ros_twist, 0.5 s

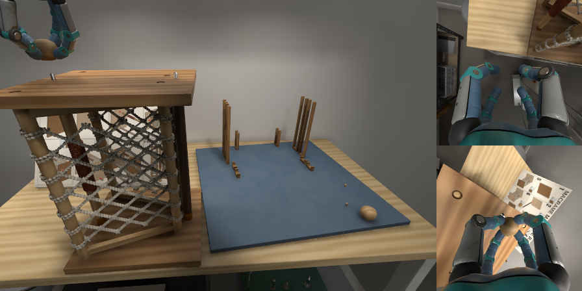R 574 118 379, 41 19 -90, 87 -39 31, 24, tips 0 -19 122, 19 0 122, 0 19 122, -19 0 122. L 424 253 219, 36 -3 -93, 61 -75 25, 46, tips 0 30 123, 30 0 123, 0 -30 123, -30 0 123. Base. Head -17 27. Camera 164 -26 392, 85 -26 -45, -29 -96 0

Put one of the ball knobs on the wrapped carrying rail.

right_twist: {linear: {x: 0.000, y: 0.009, z: -0.014}, angular: {x: 0.00, y: 0.00, z: 0.02}}
right_gripper: {position: 0.010}
right_thumb: {thumb_x: 0.000, thumb_y: 0.000, thumb_z: 0.000}
right_index: {index_x: 0.000, index_y: 0.000, index_z: 0.000}
right_middle: {middle_x: 0.002, middle_y: 0.000, middle_z: 0.000}
right_ring: {ring_x: 0.000, ring_y: 0.000, ring_z: 0.000}
left_twist: {linear: {x: 0.000, y: 0.000, z: 0.000}, angular: {x: 0.00, y: 0.00, z: 0.00}}
left_gripper: {position: 0.046}
left_thumb: {thumb_x: 0.000, thumb_y: 0.000, thumb_z: 0.000}
left_index: {index_x: 0.000, index_y: 0.000, index_z: 0.000}
left_middle: {middle_x: 0.000, middle_y: 0.000, middle_z: 0.000}
left_ring: {ring_x: 0.000, ring_y: 0.000, ring_z: 0.000}
cmd_vel: {linear: {x: 0.000, y: 0.000}, angular: {z: 0.000}}
head: {pan: 0.00, tilt: 0.00}
